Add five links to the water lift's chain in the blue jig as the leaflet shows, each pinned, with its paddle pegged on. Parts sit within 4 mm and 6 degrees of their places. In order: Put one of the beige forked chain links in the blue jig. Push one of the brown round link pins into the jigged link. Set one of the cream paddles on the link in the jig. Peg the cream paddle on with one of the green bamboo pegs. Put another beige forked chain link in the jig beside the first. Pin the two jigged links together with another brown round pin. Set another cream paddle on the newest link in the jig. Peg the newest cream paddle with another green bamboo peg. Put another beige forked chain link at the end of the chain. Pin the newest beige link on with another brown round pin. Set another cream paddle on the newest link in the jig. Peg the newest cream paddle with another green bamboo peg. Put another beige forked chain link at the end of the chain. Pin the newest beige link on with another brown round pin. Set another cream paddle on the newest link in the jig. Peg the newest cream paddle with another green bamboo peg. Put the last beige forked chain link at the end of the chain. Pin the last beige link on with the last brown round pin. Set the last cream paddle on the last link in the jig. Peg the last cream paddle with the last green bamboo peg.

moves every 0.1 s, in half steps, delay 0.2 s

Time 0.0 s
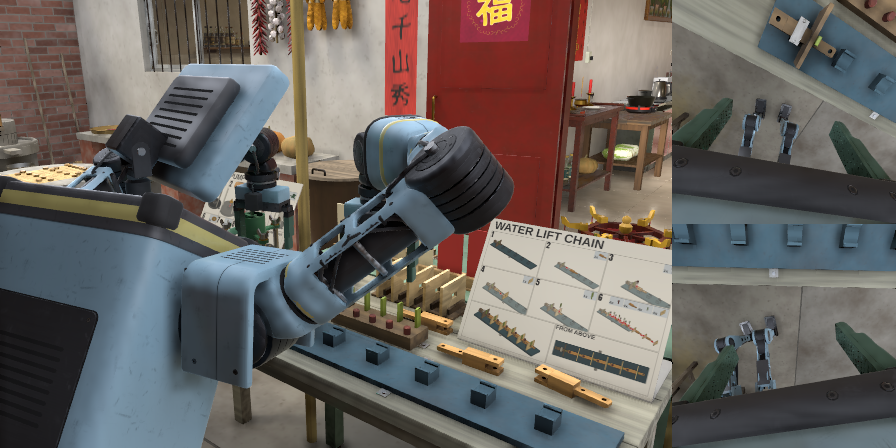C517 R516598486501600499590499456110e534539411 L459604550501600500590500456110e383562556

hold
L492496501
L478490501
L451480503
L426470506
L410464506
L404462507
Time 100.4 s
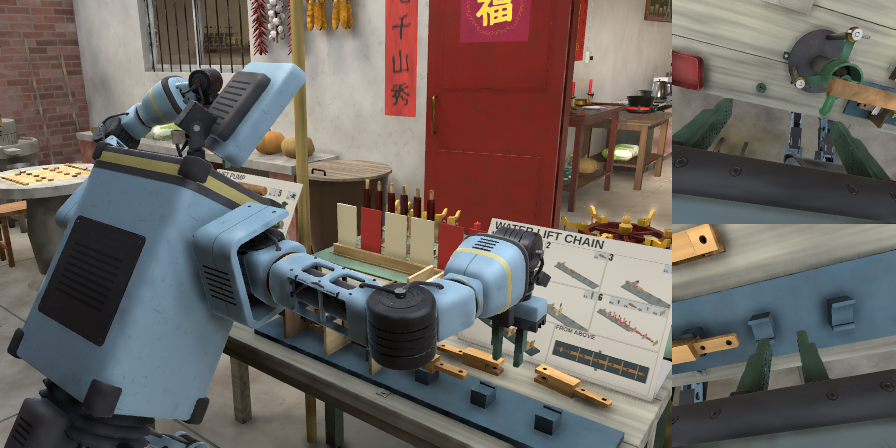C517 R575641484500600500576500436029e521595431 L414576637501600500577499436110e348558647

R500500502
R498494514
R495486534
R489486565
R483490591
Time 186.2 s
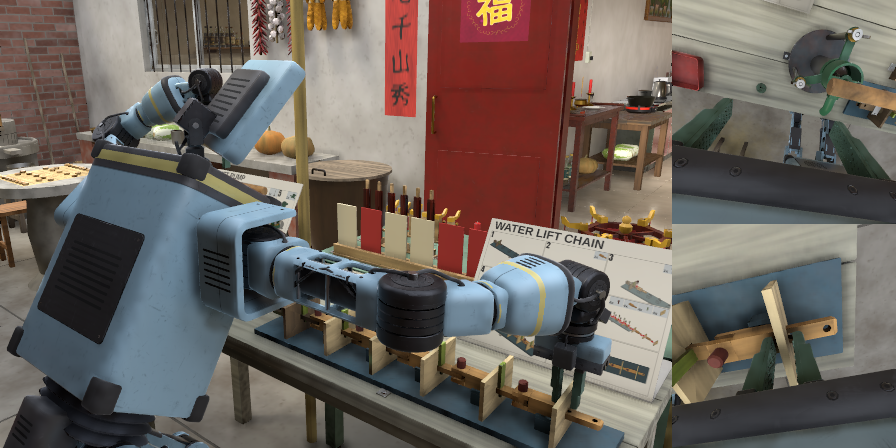C517 R595650464500600500577500437021e524591435 L414576637501600500577499436110e348557648

hold
R500484500
R500462502
R494436511
R486422526
R470438554e504502503
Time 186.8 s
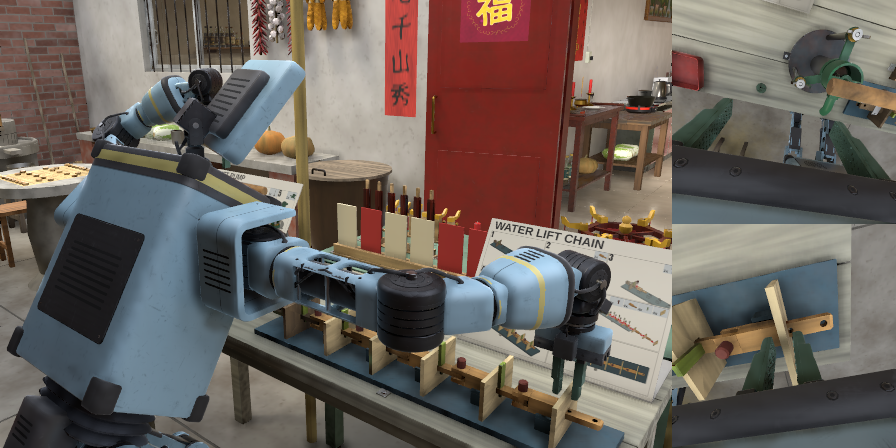C517 R595642465500600500577500437021e524590435 L415576636501600500577499436110e348557648

R459466579500500502503e505504505
R453486592e511500510
R450496596e512498512
R448502596e516500518
R448502596500502500500
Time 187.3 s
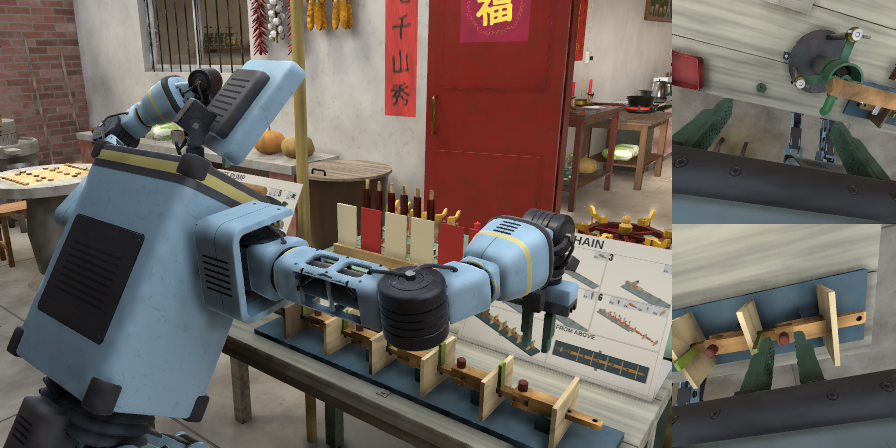C517 R584632485500600500577500436024e526590437 L415575636501600500577499436110e348557648

R450500596
R450500596502500500503
R450500596
R451500594500500502500
R450500596
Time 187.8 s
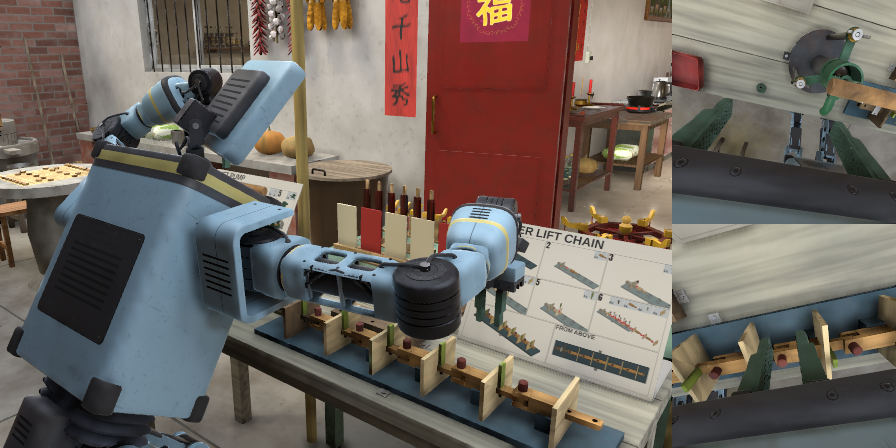C517 R570633512501600500577500436027e533590446 L414576637501600500577499436110e348557648

R450500596e534490561 Le500498500
R450500596e532488563
R450498596502502500503e530490571
R448500596e528494577
R451504592500500500500e525492582
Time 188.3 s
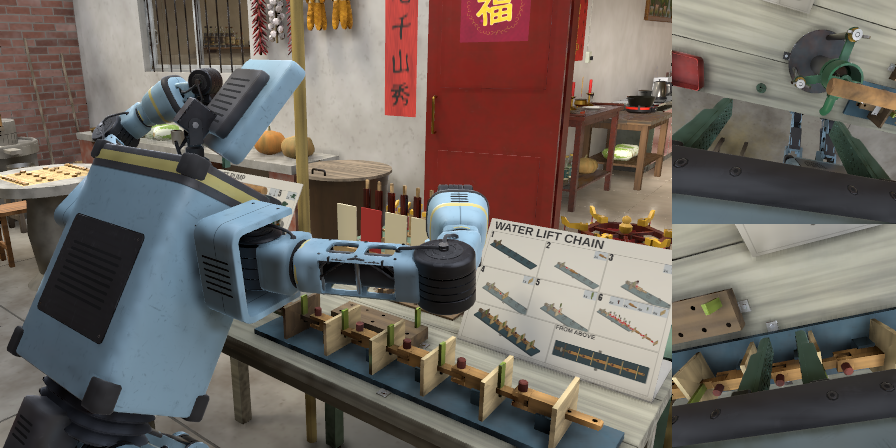C517 R556633539500600500576500435027e542588464 L414576636501600500577500436110e348557648

R456526581e518504573
R464544568e513514564
R480548542e507516539
R494540515e502512514
R500522502
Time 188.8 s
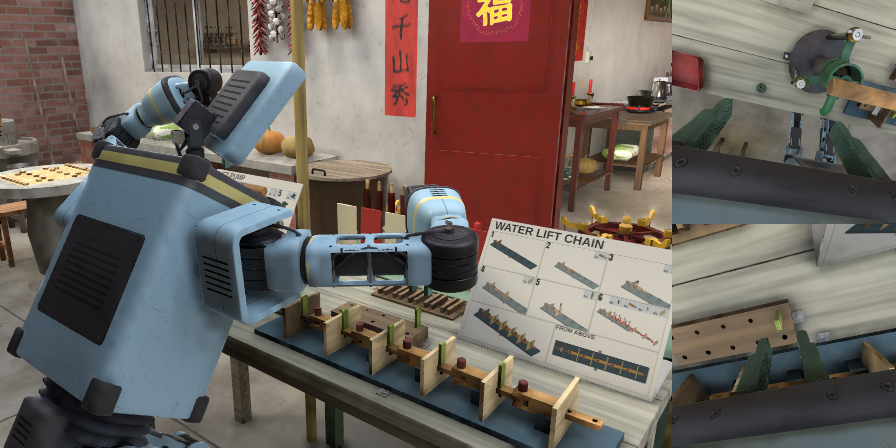C517 R545639558500600499576500435030e547588480 L414576637501600500577499436110e348557648

hold
hold
hold
R500508500
R500516500
R500526500500502500500
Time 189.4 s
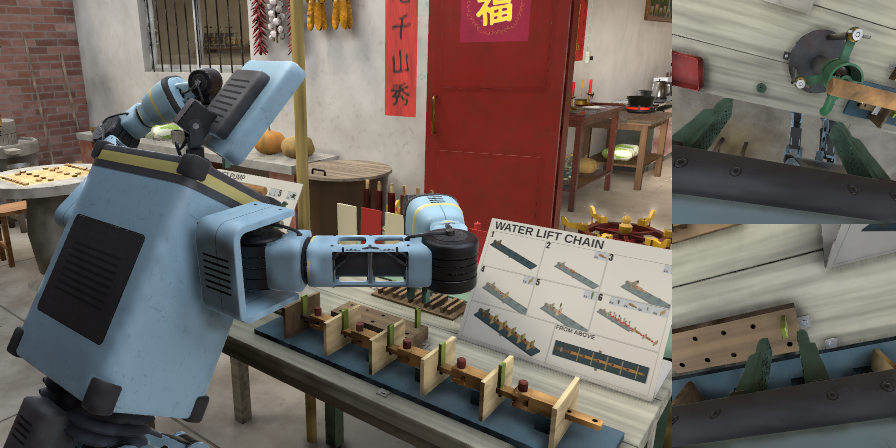C517 R545643559500600500576500435030e547590482 L414576637501600500577499436110e348557648

R502532500
R500528500
R500520500
R500510500
hold
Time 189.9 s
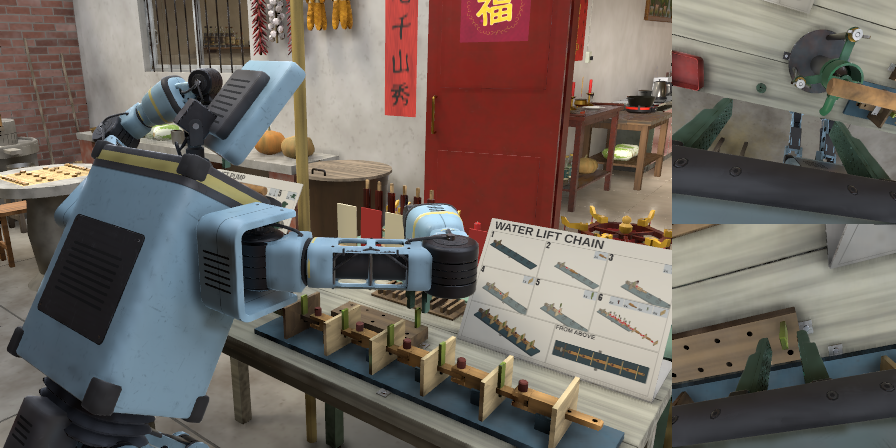C517 R545650559500600500576500435030e547593482 L415576637501600500577499436110e348557648

hold
R500500500500500500470
hold
hold
hold
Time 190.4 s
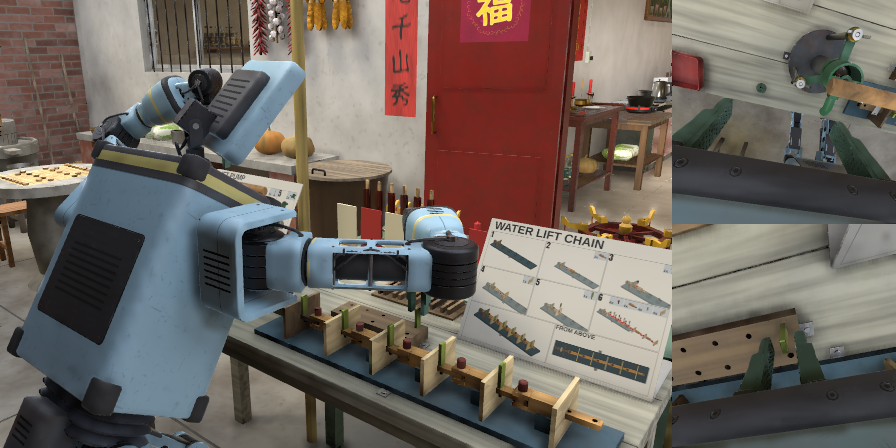C517 R545651559500600500576500435010e547593482 L414576637501600500577499436110e348557648

hold
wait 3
R500482500
R500462500
R500432498
R503408496e500466502
